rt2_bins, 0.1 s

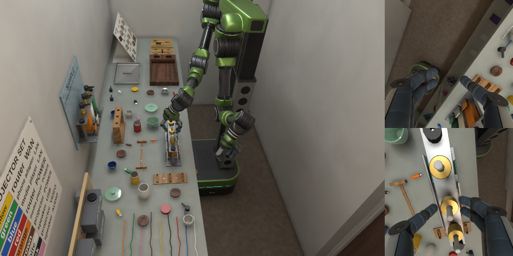R 370 398 162, -4 0 -100, -99 11 4, 41, tips 0 -30 145, 12 28 146, -12 29 147. L 118 658 217, 0 0 -100, 91 42 0, 42, tips 0 30 146, 12 -29 146, -12 -29 147. Base. Camera 455 1544 1288, -13 -71 -69, -99 11 7

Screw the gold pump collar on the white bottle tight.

0 128 128 128 128 128 129 169 128 128 128 128 126 128 128 128 128 128 128 128 128 128 128 171 128 128 128 128 128 128 128 128 128 128 128 128
